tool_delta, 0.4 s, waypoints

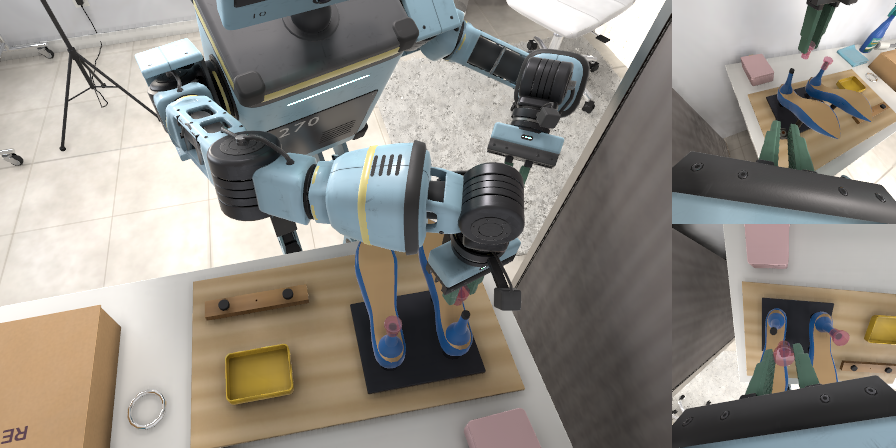R 153 631 329, -1 100 0, -89 0 -45, 26. L 259 641 504, -32 62 -71, -91 1 41, 12. Base. Camera 878, -4 81 59, 100 5 0

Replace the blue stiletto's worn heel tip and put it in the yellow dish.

R513484519500501500474 L500500500500500500488 B500500500
